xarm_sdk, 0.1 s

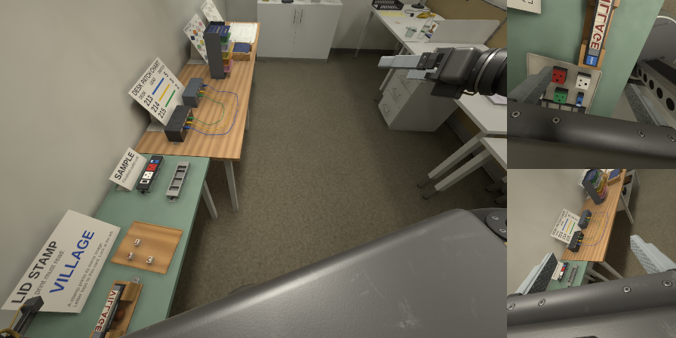R 419 -453 640, 91 18 -36, 4 -93 -37, 110. L 203 430 207, 0 0 -100, -39 -92 0, 110. Camera 120 -23 843, 57 -19 -80, -32 -95 0
right.set_servo_cartesian([419.2, -453.3, 639.6, -134.8, -59.0, -38.2])
right.set_gripper_position(850)
left.set_servo_cartesian([203.2, 430.0, 207.0, -179.8, -0.1, -22.9])
left.set_gripper_position(847)

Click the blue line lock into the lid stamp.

finish()
